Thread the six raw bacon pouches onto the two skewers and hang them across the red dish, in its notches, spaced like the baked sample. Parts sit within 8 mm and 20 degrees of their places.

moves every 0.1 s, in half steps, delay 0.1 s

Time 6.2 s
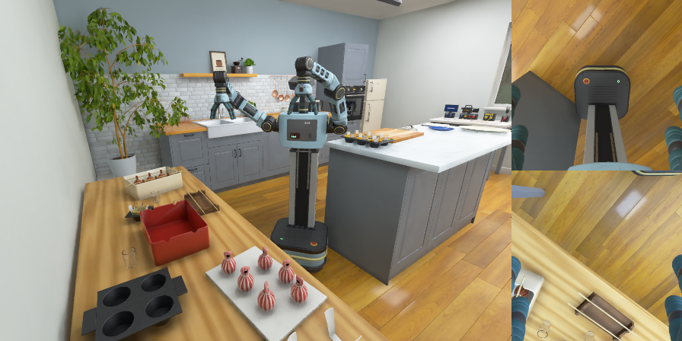C519 R448540615500600500595500469112t519434631i519566631m481566631r481434631e464520681 L556530563500600500405500531112t519566631i519434631m481434631r481566631e609506608

B537513474
B541515471
B545516468
B549517466
B553518463
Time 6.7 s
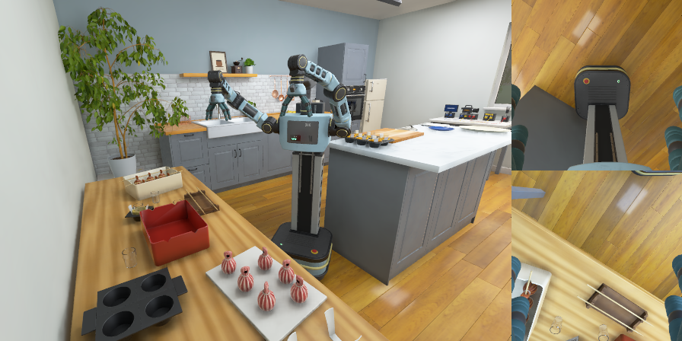C519 R443539607500600500592500460112t519434631i519566631m481566631r481434631e465520673 L545530545500600500408500540112t519566631i519434631m481434631r481566631e603506588

B556519461
B558520459
B560520458
B562521457
B564521456
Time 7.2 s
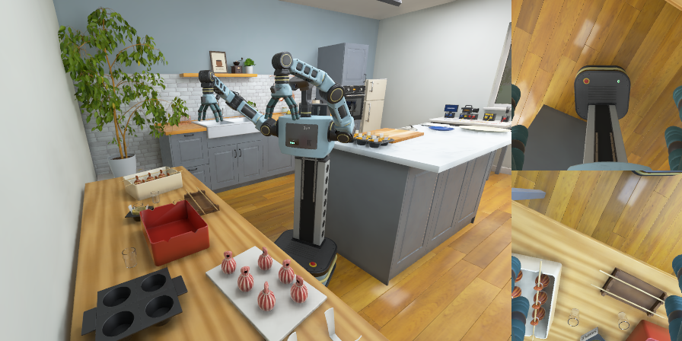C519 R433539596500600500585500447112t519434631i519566631m481566631r481434631e465520658 L525530520500600500415500553112t519566631i519434631m481434631r481566631e589506554

B564521455
B564521455
B563521456
B562521457
L504498501 B560521458
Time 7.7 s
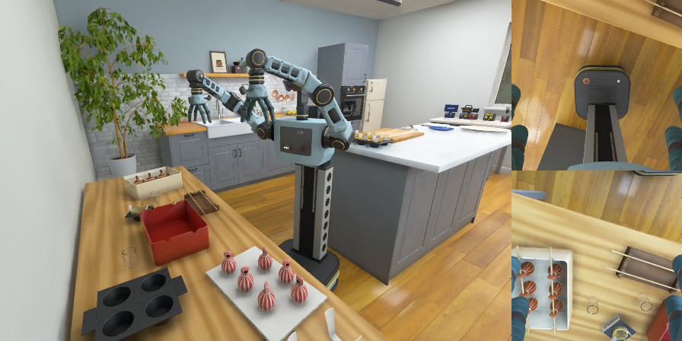C519 R420540586500600500575500434112t519434631i519566631m481566631r481434631e462520642 L498530495500600500425500566112t519566631i519434631m481434631r481566631e567506519

B558520460
B555519461
B552518463
B549517466
B545515469
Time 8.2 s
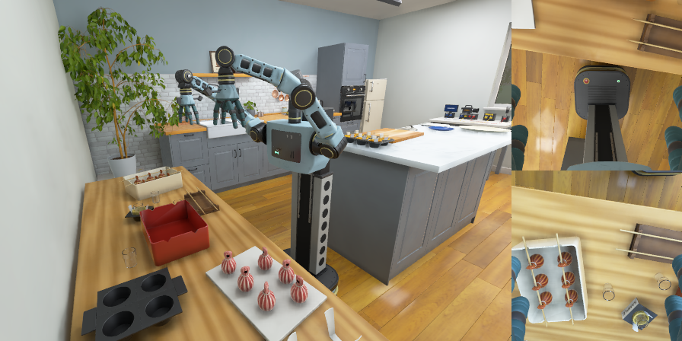C519 R407540578500600500564500423112t519434631i519566631m481566631r481434631e456520626 L469530477500600500436500577112t519566631i519434631m481434631r481566631e539506487

B540514472
B536513475
B531511478
B526509482
B520507486
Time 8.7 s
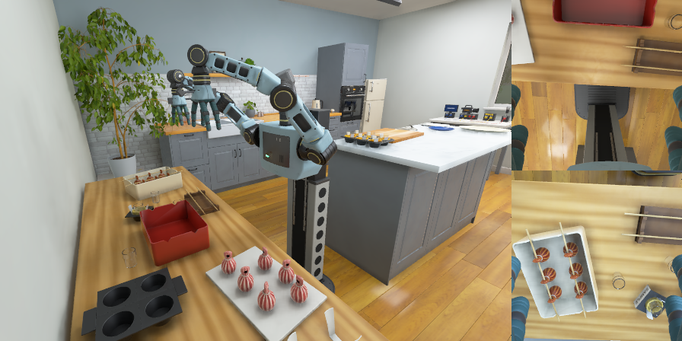C519 R399540575500600500557500418112t519434631i519566631m481566631r481434631e452520619 L453530469500600500443500582112t519566631i519434631m481434631r481566631e525506474

B514505490
B508503493
hold
hold
hold
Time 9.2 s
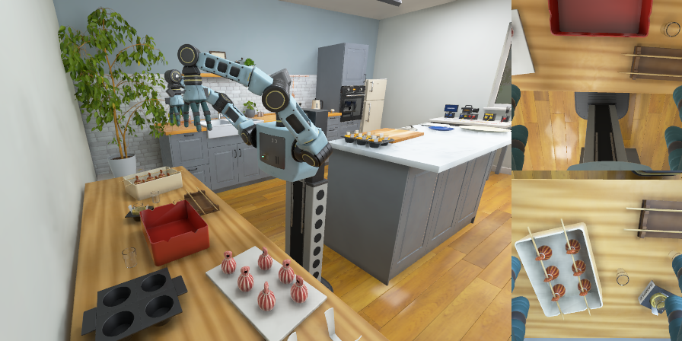C519 R397539575500600500555500416112t519434631i519566631m481566631r481434631e451520617 L448530467500600500445500584112t519566631i519434631m481434631r481566631e518506469

hold
hold
R505510495500492500500t500507500i500493500m500493500r500507500 L510510486502490500500t500493500i500507500m500507500r500493500
R511522494500484500500t500512500i500488500m500488500r500512500e492522512 L520520474502478498500t500488500i500512500m500512500r500488500e523494466
R518538489500474500500t500511500i500489500m500489500r500511500e485536521 L533534454502462498500t500488500i500512500m500512500r500488500e539492443
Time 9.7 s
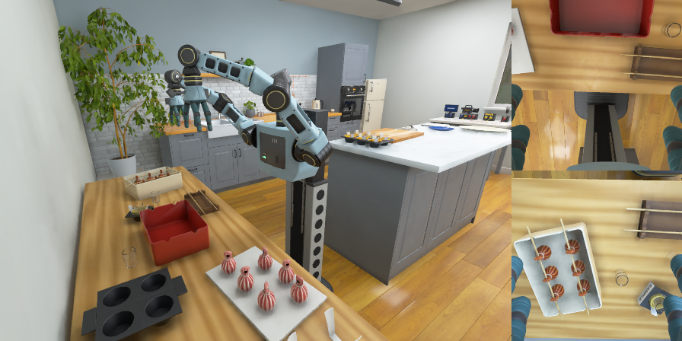C519 R397541575500600500557500418108t519438631i519562632m481562632r481438632e451520617 L448531466501600500443500582108t519562631i519437631m481437631r481563631e518506469

R522550484500466500500t500511499i500489499m500489499r500511499e482546523 L542544438504450497500t500489500i500511500m500511500r500489500e546496425
R521558482500462500500t500511500i500489500m500489500r500511500e482552523 L548554427506442497500t500489500i500511500m500511500r500489500e552504412
R521560482500460500500t500511494i500489496m500489496r500511496e484552523 L552560422505436495500t500489500i500511500m500511500r500489500e556512409
R521560482500460500500t500513487i500488489m500488489r500512489e483552521 L553562420505434495500t500489500i500511500m500511500r500489500e556520409
R522560484500458500500t500516483i500485484m500485484r500515484e485550519 L553562420505432495500t500489500i500511500m500511500r500489500e554528414
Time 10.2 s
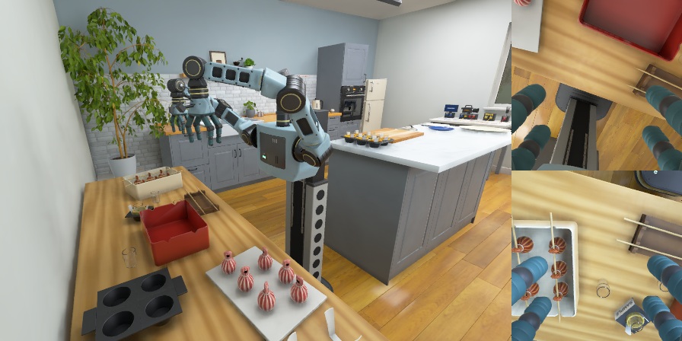C519 R401553571500600501577500436067t519460626i519542628m481542628r481458628e447531622 L458542451503600504414500551069t519542631i519456631m481456631r481544631e531506450

R524560484500458500500t500513486i500485484m500485484r500515484e489550516 L553562420506432497500t500489500i500511500m500511500r500489500e556532422
R524560484498460500500t500510490i500488488m500488488r500512488e490546514 L555562418506432497500t500495500i500511500m500511500r500489500e556538425
R522560484500460500500t500508495i500491492m500491492r500509492 L555562418506432499500t500495500i500505500m500505500r500495500e559542429
R522560484500460498500t500509497i500492495m500492495r500508495 L555562418506432499500i500505500m500505500r500495500e559548431
R521560482500460500500t500509498i500491497m500491497r500509497 L555562418506432499500t500495499i500505499m500505499r500495499e560556433
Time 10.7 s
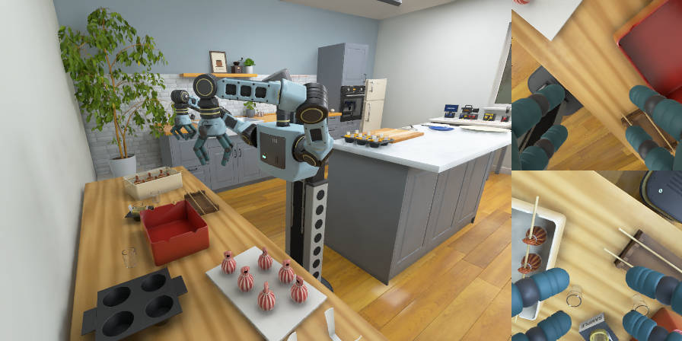C519 R405565568500600501591500459033t519476610i519525611m481525611r481475611e445539625 L467554436501600509400500508047t519532631i519468632m481468632r481532632e541512436

R521562482500460500500t500506500i500491499m500491499r500509499 L553562418506432501500t500499499i500501499m500501499r500499499e561558441
R521562482498458500500i500495500m500495500r500505500 L553562418506432501500i500501500m500501500r500499500e562560447
R522562484500458500500t500501500i500498499m500498499r500502499 L553564420506432501500t500501500e561564453
R522560484500458500500t500504498i500496498m500496498r500504498 L553562420507434503500e562568457
R524560484500460500500t500501500i500499500m500499500r500501500 L553564420507434503500e561566465
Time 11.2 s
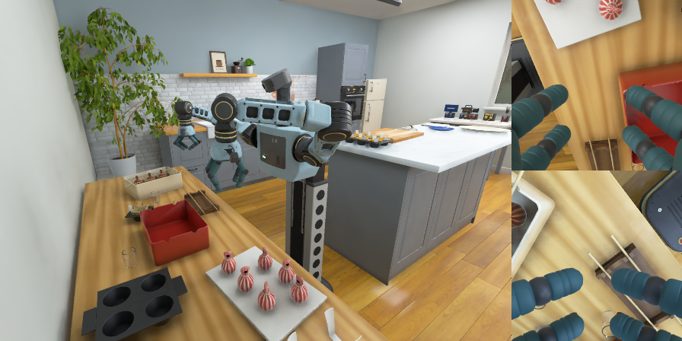C519 R409579564500600501600500491016t519485609i519516609m481516609r481484609e445546628 L479569417493599514411500455043t519530631i519471631m481471631r481530631e558527422

R522560484500460498500 L553562420505432503500e558564472
R522560484498460498500 L556562422505432503500e559564478
R522562484498460500500t500499500 L554562422505432503500
R520562484498460500500 L554562422503432506500
R520562486500458500500 L553562420503432506500e554556495
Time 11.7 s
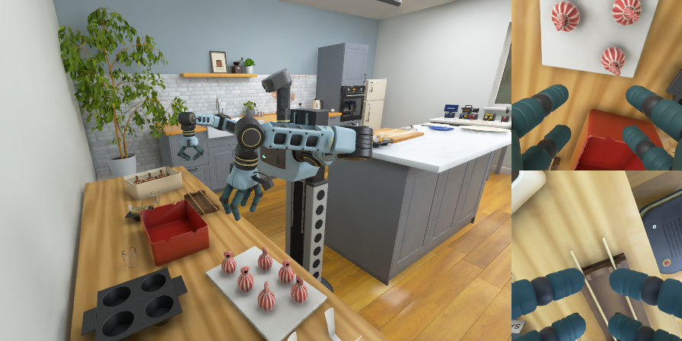C519 R413592560500600500598500520015t519485609i519516609m481516609r481484609e446549629 L490582400484598512442500418043t519530631i519471631m481471631r481529631e571540417

R518562487500460500500 L553562420503432506500e550558498
R516562489500462500500e496522499 L553562420501434506500e547554500
R514564489500466500500 L554564422501436504500e541548503
R513564494498472500500 L554562422499444504500
R511564494498480500500 L552562424499456504500
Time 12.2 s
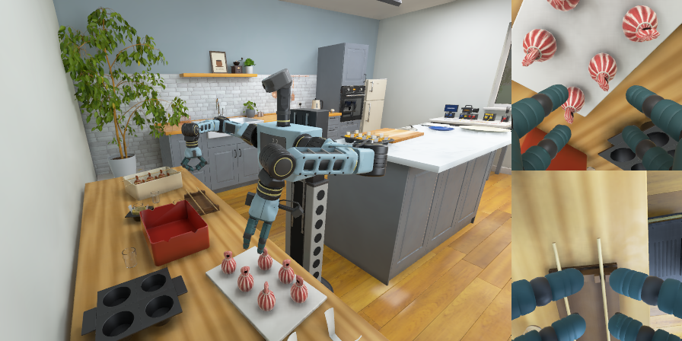C519 R416606558500600501589500545015t519484609i519516609m481516609r481484609e445553629 L500595383476597504486501401043t519530631i519471631m481471631r481529631e580551418

R508562497498488500500 L548560427498470502500
R506558497 L543558434498482502500
R504550499 L534554448
R502538502 L526544463
R502522502 L515528481
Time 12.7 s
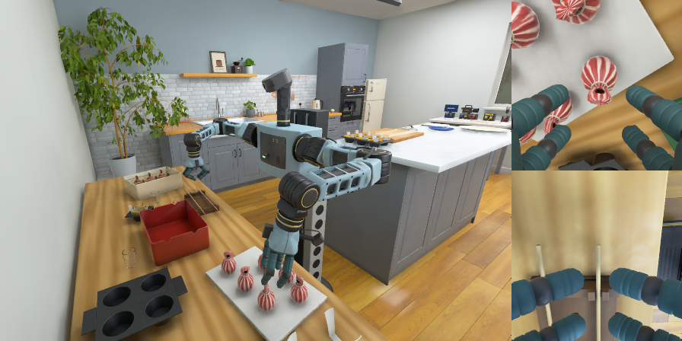C519 R417617557500600500587500550015t519484609i519516609m481516609r481484609e444555628 L508607370474597501500501400043t519530631i519471631m481471631r481529631e583555418

R502510502
L504504499
L502500502
hold
hold
hold
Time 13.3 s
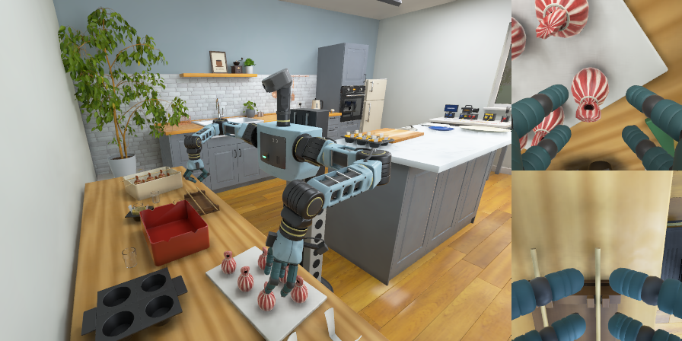C519 R418619557500600500587500550015t519484609i519516609m481516609r481484609e444555628 L510609369474597500500500400043t519530631i519471631m481471631r481529631e583555418

hold
R501498504 L501496504
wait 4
R513510484
R523524466e475496472
R527542459e469496463
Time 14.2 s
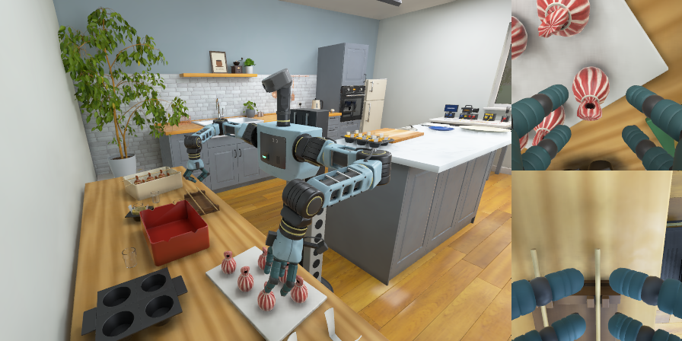C519 R418619556500600500587500550015t519484609i519516609m481516609r481484609e443555627 L509609369474597500500500400043t519530631i519471631m481471631r481529631e583555418

R524552463
R516550477
R510542490
R506526499
R502514502
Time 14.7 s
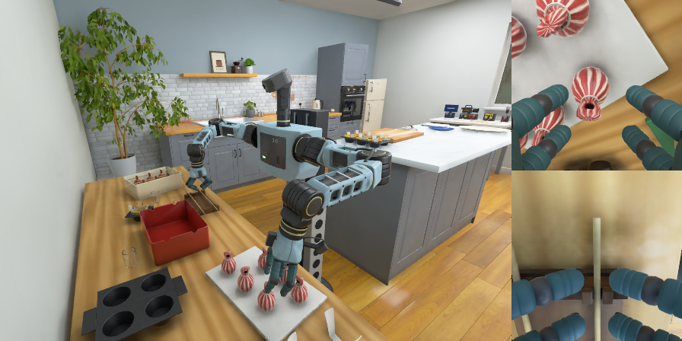C519 R422628550500600500587500550015t519484609i519516609m481516609r481484609e439555622 L509609369474597500500500400043t519530631i519471631m481471631r481529631e583555418

R500504502500502500500
Rt500505500i500495500m500495500r500505500
hold
Rt500505500i500495500m500495500r500505500
Rt500505500i500495500m500495500r500505500
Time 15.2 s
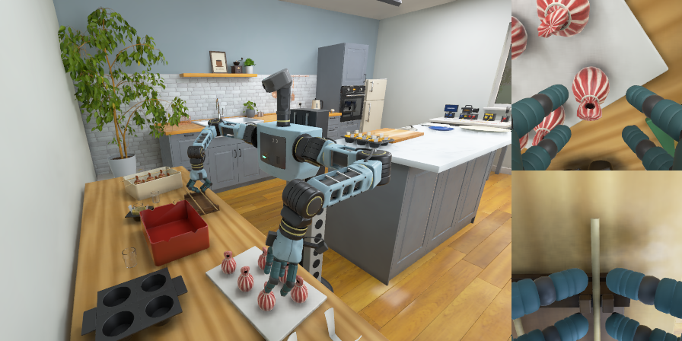C519 R422630550500600500587500549007t519489609i519512609m481512609r481488609e439555622 L509609369474597500500500400043t519530631i519471631m481471631r481529631e583555418

Rt500505500i500495500m500495500r500505500
Rt500505500i500495500m500495500r500505500
Rt500501500i500499500m500499500r500501500
Rt500502498i500496497m500496497r500503497
Rr500503497
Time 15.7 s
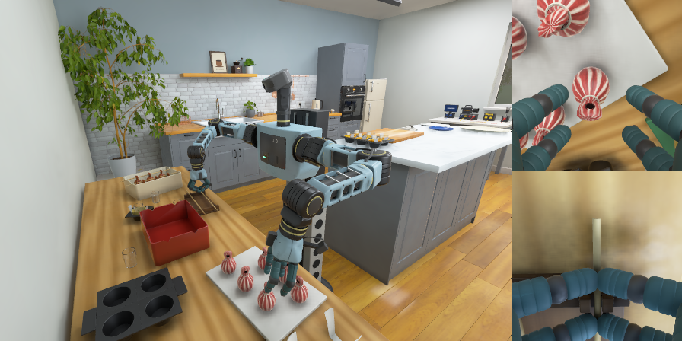C519 R422630550500600500587500549000t519494609i519507609m481507609r481493609e439555622 L509609369474597500500500400043t519530631i519471631m481471631r481529631e583555418

Rt500503499i500496498r500504498
Rt500503498m500496498r500504498
Ri500496498
Rt500504498i500495497m500495497r500505497
R502500502t500504497i500494496m500494496r500505496
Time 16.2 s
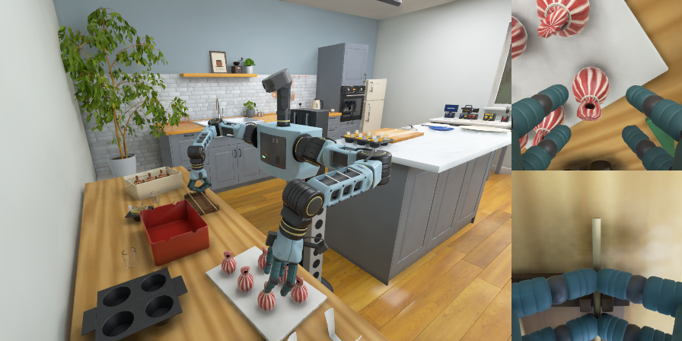C519 R422630550500600500587500549000t519494609i519506609m481506609r481494608e439555622 L509609369474597500500500400043t519530631i519471631m481471631r481529631e583555418

R502498502
R500496502t500505496i500493495m500493495r500507495
R500492502
R500488502i500492494m500492494r500508494
R502484502
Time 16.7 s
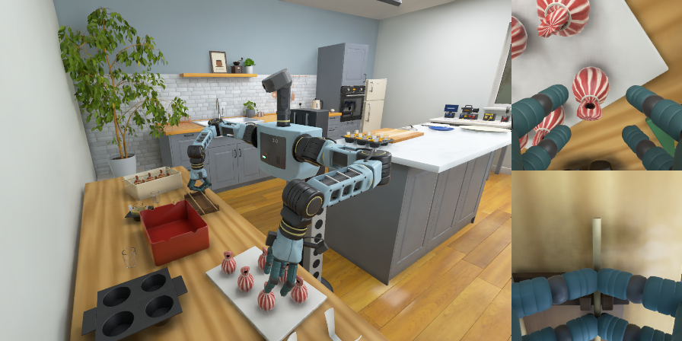C519 R422629550500600500587500549000t519494609i519506609m481506609r481494608e439555622 L509609369474597500500500400043t519530631i519471631m481471631r481529631e583555418

R502476502t500506495i500491493m500491493r500509493
R500468502
R500470502t500507495i500490492m500490492r500510492
hold
Rt500508494i500488491m500489491r500511491
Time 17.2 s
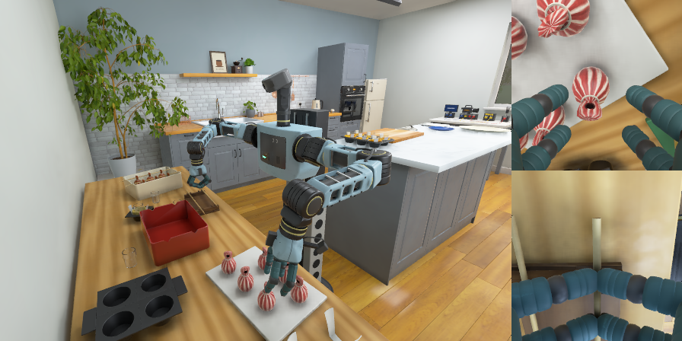C519 R422624550500600500587500549000t519494609i519506609m481506609r481494608e440554623 L509609369474597500500500400043t519530631i519471631m481471631r481529631e583555418

hold
R500498500t500508493i500487489m500488489r500512489
hold
R500496502t500509492i500487488m500486488r500513488
R502480502 L499508504500502500500
R504458499 L495518507500504500500
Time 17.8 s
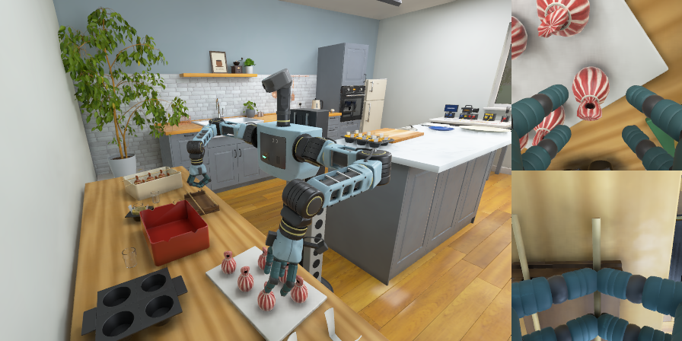C519 R422623550500600500587500549000t519494609i519506609m481506609r481494608e439554623 L509609369474597500500500400043t519530631i519471631m481471631r481529631e583555418

R511430484500496500500 L491528510500506500500
R520416464500494500500 L490534510500506500500
R539426430500490500500 L487538508500508500500
R554448401500488500500 L487542506500508500500
R565472379498484498500e451448389 L489542504
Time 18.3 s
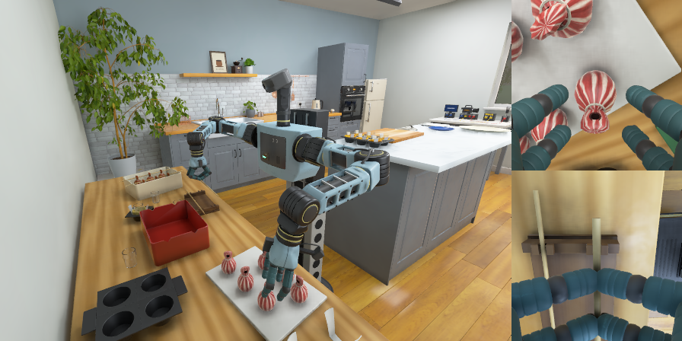C519 R426609542499600500585500552000t519494609i519506609m481506609r481494608e436548616 L507616370474597501495500400043t519530631i519471631m481471631r481529631e581556417

R569488371498484498500e456448372 L490542504
R571498370498484498500 L492538503
R573500370498484498500 L492532503t500496501i500505500m500505500r500495500
R573500368496484499500 L494524503
R573502368496484499500 L496516503500500500500t500495500i500506500m500506500r500494500
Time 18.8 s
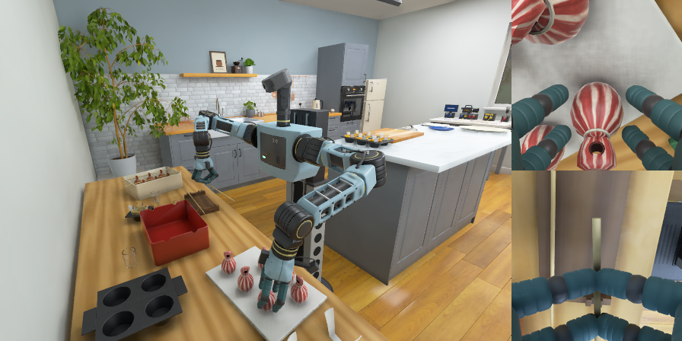C519 R440607516500600501579500562000t519494609i519506609m481506609r481494608e428539587 L505624371474597502493500400039t519528631i519473631m481473631r481527631e578556416

R573504368495484497500e508492357 L498508502t500494500i500506500m500506500r500494500
R572512372495484497500 Lt500494500i500506500m500506500r500494500
R562532388496486499500 Lt500494500i500503500m500501500r500499500
R551558408496490499500 Lt500497499i500505498m500506498r500495498
R532570440 Lt500495497i500510496m500511496r500489496
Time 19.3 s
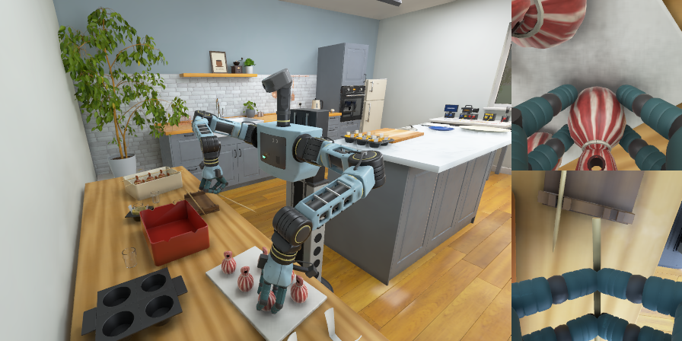C519 R453609491501600500572499570000t519494609i519506609m481506609r481494608e431539564 L505626370474597502494500400028t519522632i519478632m481477632r481523632e578556416

R519570468 Li500511497
R506548489498498500500 Lt500495498i500509497
hold
R500508502i500486488r500514487
R500502502498500500500 Lm500510497
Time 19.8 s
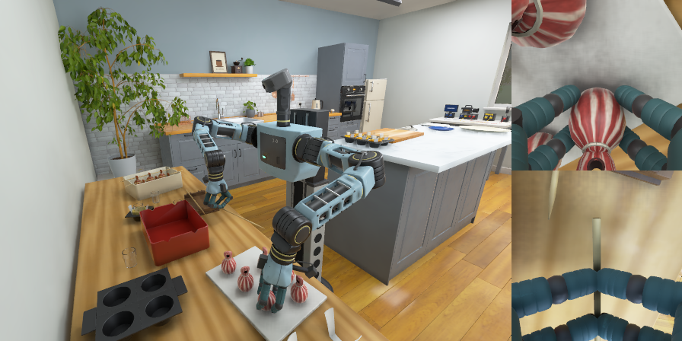C519 R457620483501600499570499572000t519494609i519506609m481506609r481494608e433545553 L504626371474597502493500400025t519521630i519480631m481479631r481521631e578556416

hold
Li500508498r500490497
L501486504t500495499i500509498m500511497r500489497
L501468504i500509497
L501438506500502500500
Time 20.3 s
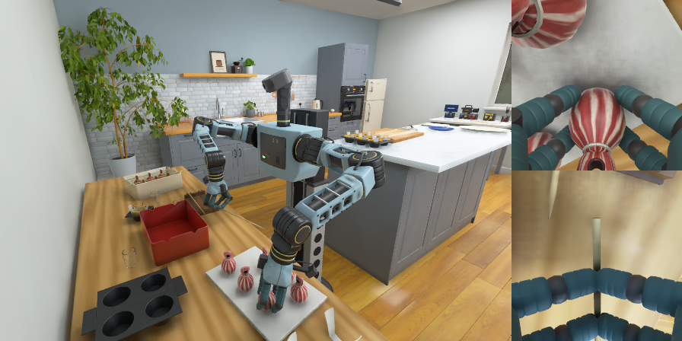C519 R457621483501600499570500572000t519494609i519506609m481506609r481494608e432545554 L505626371474597502494500400024t519521630i519480631m481479631r481521631e578556416

L502408512500508500500
L508396535500518500500t500494498i500510497m500512496r500488496
L516402572500528500500m500513496r500487496
L526428607500536500500
L533458632500542500500i500510497
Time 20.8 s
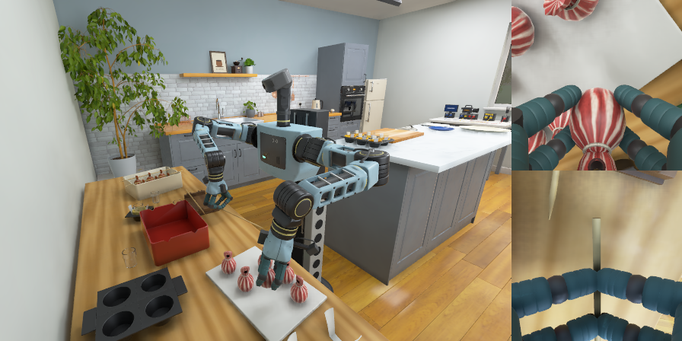C519 R457621483501600499570500572000t519494609i519506609m481506609r481494608e432545554 L505609375474597504486500401023t519520630i519481630m481479631r481521631e582556418

L535482644500544500500
L536494650502546498500
L536498650502546498500
L536498652502546500500
L536508650502544500500e542536533
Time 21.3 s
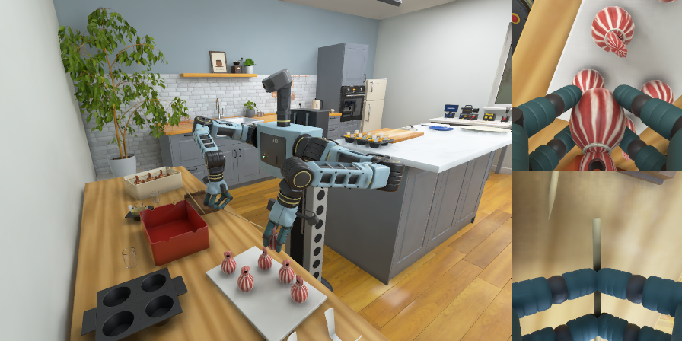C519 R457621483501600499570500572000t519494609i519506609m481506609r481494608e432545554 L512604404477597510457499410023t519520630i519481630m481479631r481521631e596563425

L535526646502544500500e534540533
L529552623502538500500
L519580588504530499500
L511590553504518499500
L506584525
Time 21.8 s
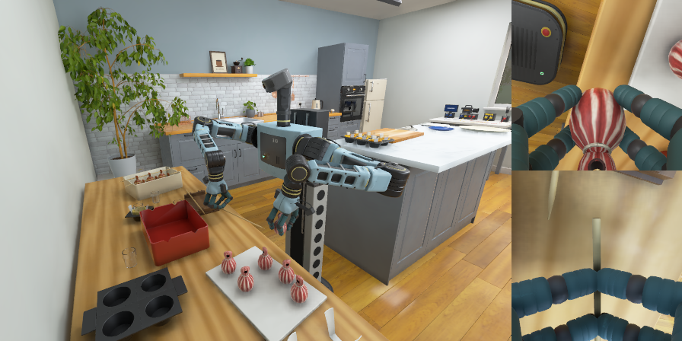C519 R457621483501600499570500572000t519494609i519506609m481506609r481494608e433545554 L518612430480597516433499425023t519520630i519481630m481479631r481521631e604570432

L504560511
L503532506500502500500
hold
hold
hold
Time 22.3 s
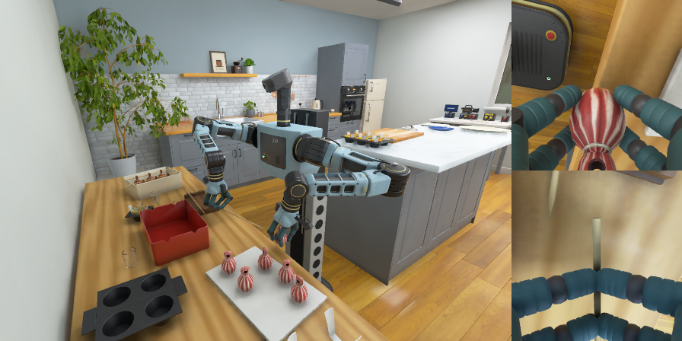C519 R457621483501600499570500572000t519494609i519506609m481506609r481494608e433545554 L519624433482597518430500428023t519520630i519481630m481479631r481521631e605570433

L489502498
L477506496500500498500
L464510494
L458512493500502498500
L461508498
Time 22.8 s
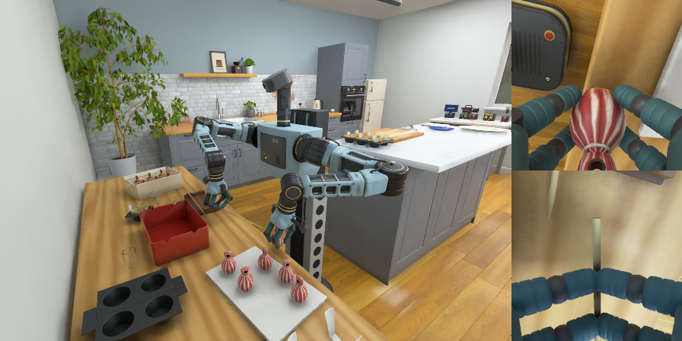C519 R457621483501600499570500572000t519494609i519506609m481506609r481494608e433545554 L514625432483597518430501429023t519520630i519481630m481479631r481521631e600567428

L469506507
L472502517500500500500
L474500525t499495499i501510497m501513496r501486496
L472498529
L471498531
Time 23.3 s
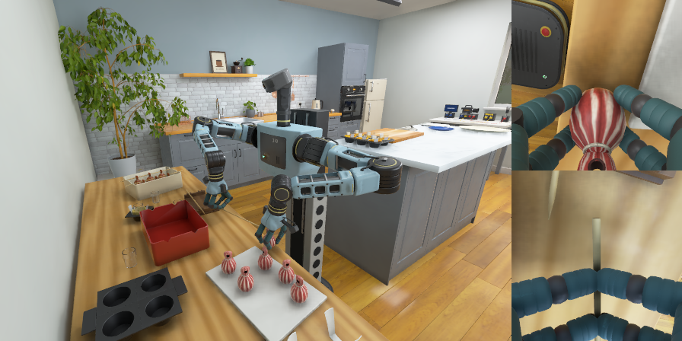C519 R457621483501600499570500572000t519494609i519506609m481506609r481494608e433545554 L508626434484597519429502429023t519520630i519481630m481479631r481521631e594563423

L466498536
L460500541i501510497m501513496r501487496
Rt500509493i500486487r500514485 L452500551
L443502558
L431502571e400474470
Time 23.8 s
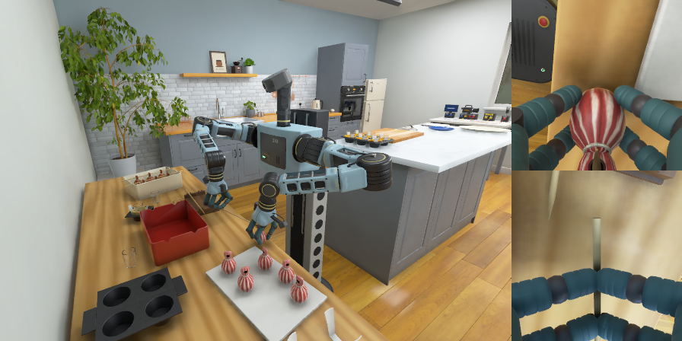C519 R457621483501600499570500572000t519495609i519506609m481506609r481494608e433545554 L499627443484597518429502429023t519520630i519481630m481479631r481521631e581557417

L422502580e384474475
L415500587505500505500e382480484
L412502590508500511500e385486493
L410502590512500512500e391492500
R503500504 L412504590513500514500e392496508
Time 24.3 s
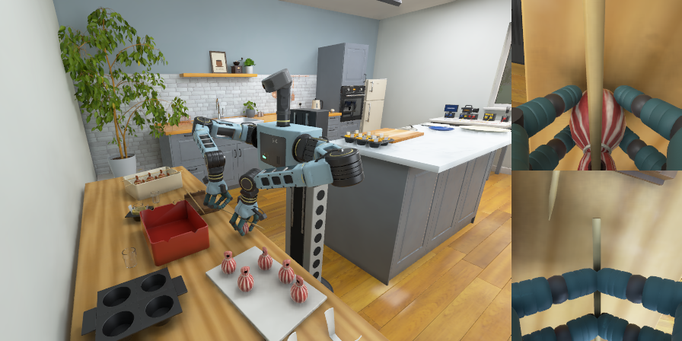C519 R457621483501600499570500572000t519495609i519506609m481506609r481495608e433545553 L481628460481596521429502429023t519520630i519481630m481479631r481521631e556553414

R502502502 L417504583515500514500i501510497m501513496r501487496e403502513
R500504502 L426506576513500514500i501510497m501513496r501487496
R500504502500500500500 L441504561510500512500i501510497m501513496r501487496
L457502544t500496499i501507498m501510497r501490497
R502502502 L476500524t500499500i500502499m500503499r500497499
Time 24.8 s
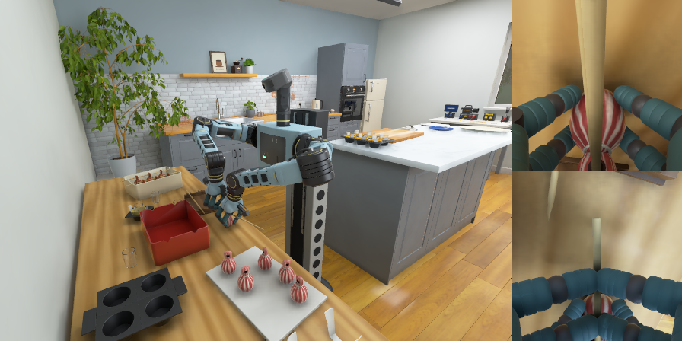C519 R457622483501600499570500572000t519495609i519506609m481506609r481495608e433545553 L467629474474592528429502429023t519520630i519481630m481479631r481521631e541553416

L488500512t500501500i500499500m500499500r500501500
Lt500503500i500497500m500497500r500503500
Lt500505500i500495500m500495500r500505500
Lt500508500i500491500m500493500r500507500
hold
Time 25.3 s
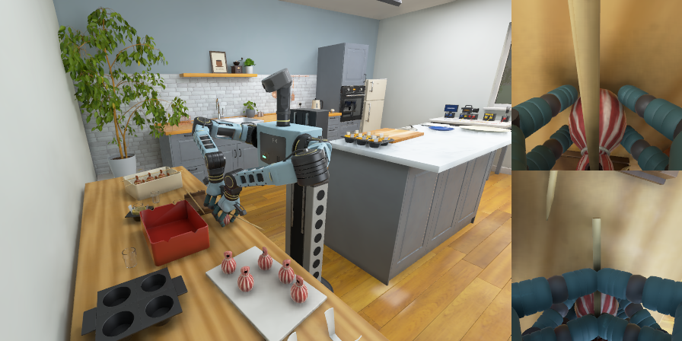C519 R457622483501600499570500572000t519495609i519506609m481506609r481495608e433545553 L464629476472592529429501429031t519525630i519477631m481475631r481526631e538554417

Lr500503500
hold
hold
hold
L507476495
L514450487
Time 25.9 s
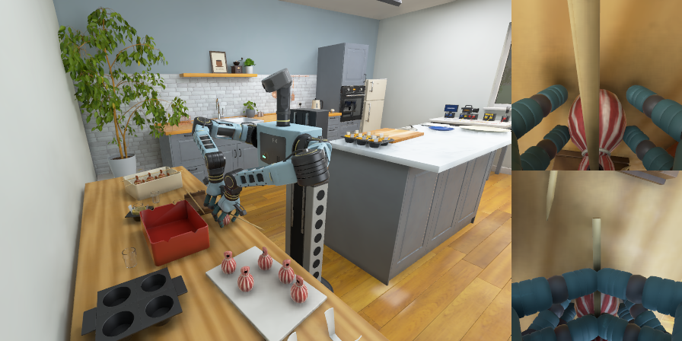C519 R457622483501600499570500572000t519495609i519506609m481506609r481495608e433545553 L465628476472592529429501429043t519530630i519470631m481470631r481529631e538554417

L521414480
R503500504 L526390475498502498500
L535386457497508496500
L546400437495514497500
R500500502 L558432411495518495500
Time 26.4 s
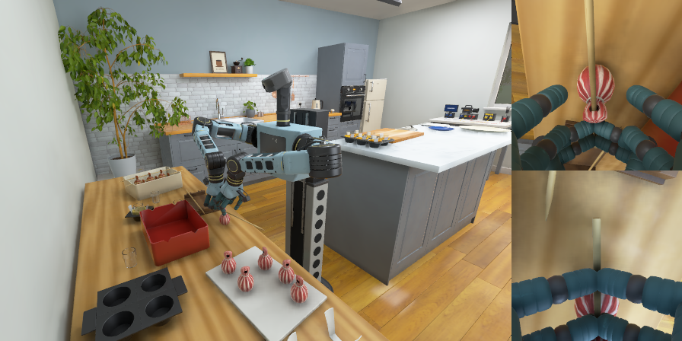C519 R457622483501600499570500572000t519495609i519506609m481506609r481495608e433545553 L470610470474592528428501431043t519530630i519470631m481470631r481529631e547549415

L569462391495520495500e601512495
R500498500 L577484379495522495500e602520501
R500496502 L580494375493522495500e594526506
R500494502 L580498375493522495500e589526511
L580500373491522493500e577522513
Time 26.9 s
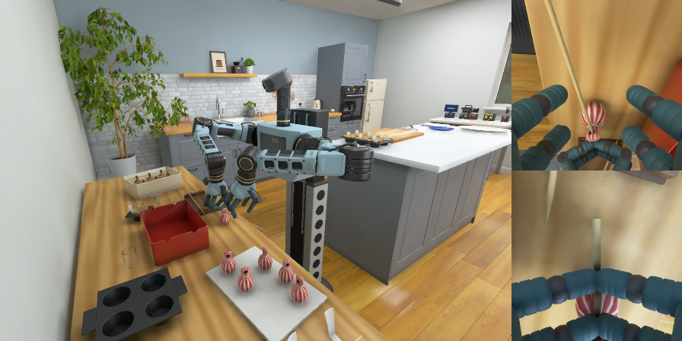C519 R457622483501600499570500572000t519495609i519506609m481506609r481495608e433545553 L484604447480594529419500442043t519530630i519470631m481470631r481529631e568551415

L580500373491522493500
L580498373491522493500
L582500372491522495500
L582500372491522495500
L582498372491520495500
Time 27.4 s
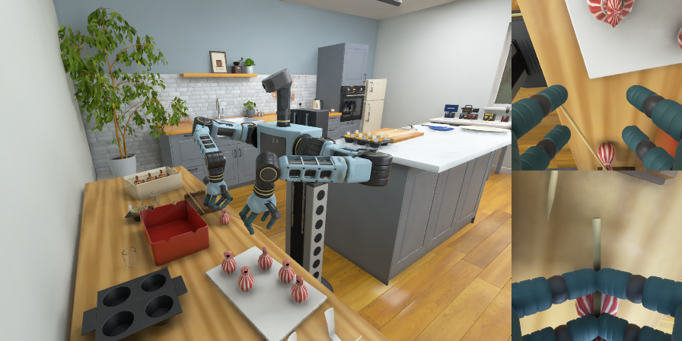C519 R457622483501600499570500572000t519495609i519506609m481506609r481495608e433545553 L503604417487596526410500457043t519530630i519470631m481470631r481529631e584557419

R501502504t500508494 L582498374493518495500
L579500379495512497500
L573504390
L558512411496504499500
L543520434
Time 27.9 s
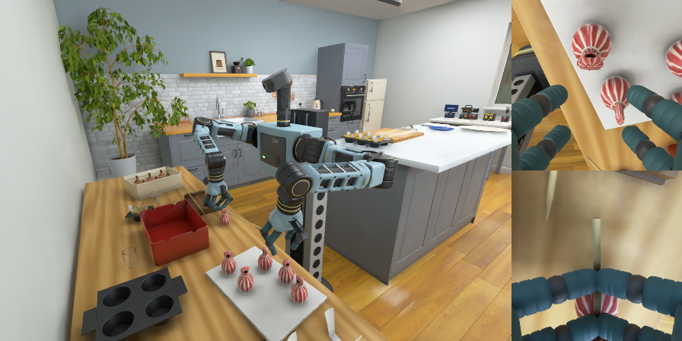C519 R457622483501600499570500572000t519494609i519506609m481506609r481495608e433545553 L517604395490596525407500464043t519530630i519470631m481470631r481529631e588558420

R500498502 L528518461
L513510482498500498500
hold
hold
hold
L499518506
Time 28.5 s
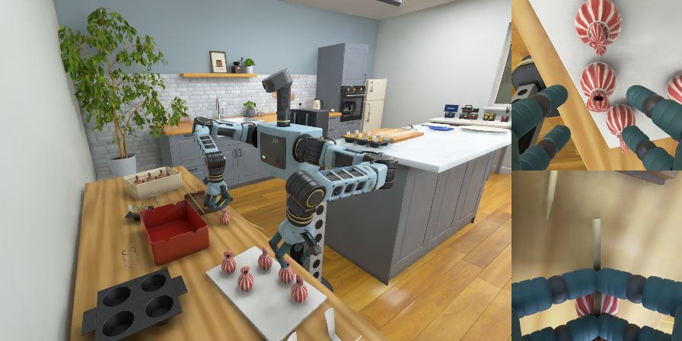C519 R457622483501600499570500572000t519494609i519506609m481506609r481495608e433545553 L521607388491597524406500465043t519530630i519470631m481470631r481529631e588559420

L496538511500502500500
L492562515500504500500
L491572518
L493572519
L495564519t500496500i500504500m500505500r500495500
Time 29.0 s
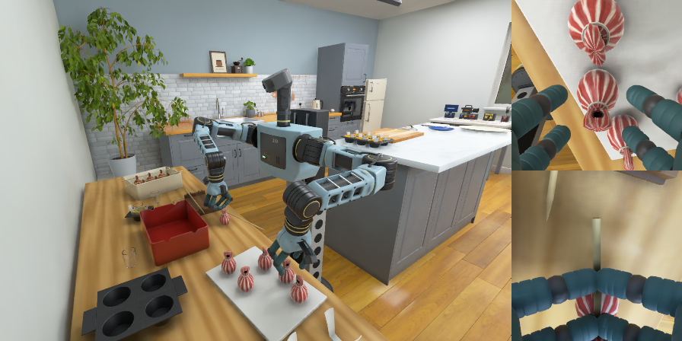C519 R457622483501600499570500572000t519494609i519506609m481506609r481495608e433545553 L520615389492597524406501466043t519530630i519470631m481470631r481529631e588560420

L497550517
L498534513t500496500i500504500
L499520508t500496500i500504500m500505500r500495500
Li500504500r500495500
Lt500496500i500504500m500504500
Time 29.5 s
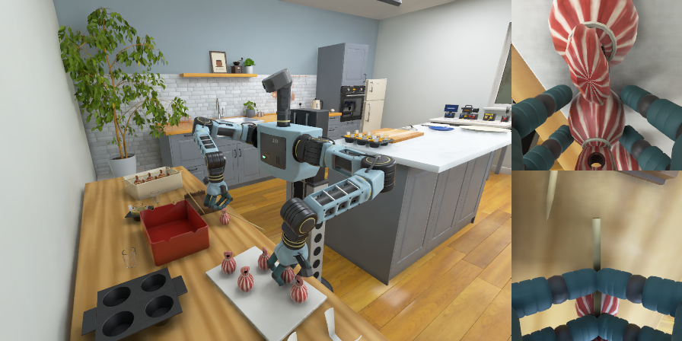C519 R457622483501600499570500572000t519494609i519506609m481506609r481495608e433545553 L519626392492597524406501466033t519524630i519475631m481476631r481524631e587561420

Li500504500m500499500r500498500
Lt500501500i500504500m500499500r500501500
Lt500499500i500503500m500504499r500496499
L500486502t500495499i500507498m500510498r500491498
L500466502m500511497r500489497
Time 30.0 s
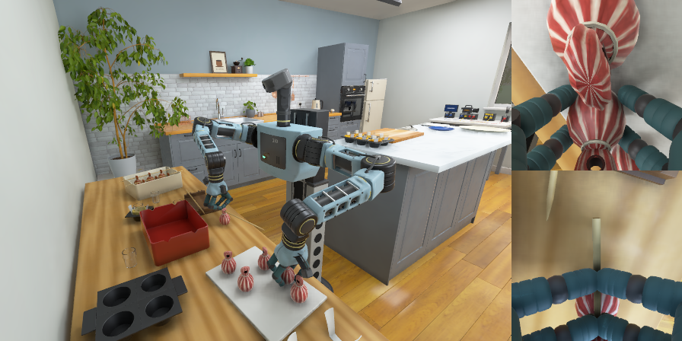C519 R457622483501600499570500572000t519494609i519506609m481506609r481495608e433545553 L519626392492597524406500466029t519523631i519478631m481477631r481522631e588561420

L501436506500498500500t500495499i500508498m500508498r500491498
L501406516500492500500i500508498r500493498
L501394542500482500500t499494499m500508498r500493498
L502404581500472500500t499494498i500510497m500509497r500491497
Re500502498 L502430619500464500500t500493498i500511497m500510497r500490497e552518530
